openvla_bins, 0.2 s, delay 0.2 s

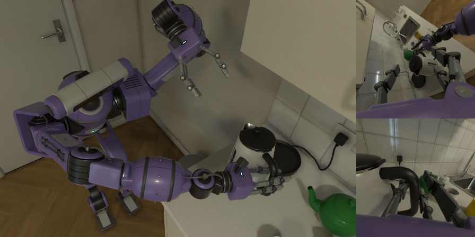R 308 183 846, 97 -3 24, 17 76 -63, 31. L 98 -106 809, 54 84 -3, -82 54 20, 90. Camera 924, 1 -71 -70

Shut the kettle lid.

147 116 141 126 138 139 1 128 128 128 128 128 128 199
